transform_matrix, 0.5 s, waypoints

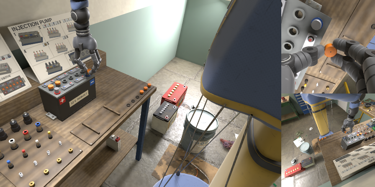R 713 19 1044, -6 -2 -100, -96 -27 6, 11, tips 0 -17 176, 15 18 178, -15 16 178. Base. Camera 167 704 1565, 28 -74 -61, -91 -41 9
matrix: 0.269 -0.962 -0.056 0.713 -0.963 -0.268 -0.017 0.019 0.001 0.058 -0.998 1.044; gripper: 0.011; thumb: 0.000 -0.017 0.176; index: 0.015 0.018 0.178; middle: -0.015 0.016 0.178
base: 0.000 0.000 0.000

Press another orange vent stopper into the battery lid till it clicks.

matrix: 0.287 -0.957 -0.050 0.802 -0.958 -0.287 -0.017 0.095 0.002 0.052 -0.999 1.027; gripper: 0.000; thumb: 0.000 0.006 0.165; index: 0.015 -0.001 0.170; middle: -0.015 -0.001 0.171
